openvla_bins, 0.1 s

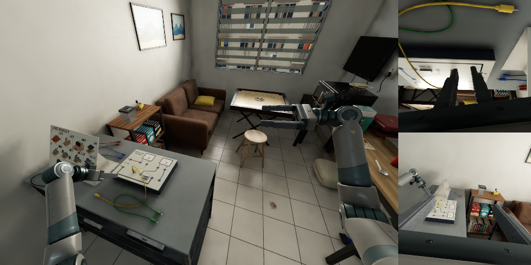R 279 -75 607, -92 -8 39, 36 -56 74, 128. L -477 237 782, 24 31 92, -97 -2 26, 28. Base. Camera 767, 0 -81 -59

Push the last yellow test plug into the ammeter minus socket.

128 128 128 128 128 128 255 124 130 125 124 116 121 55 128 128 128
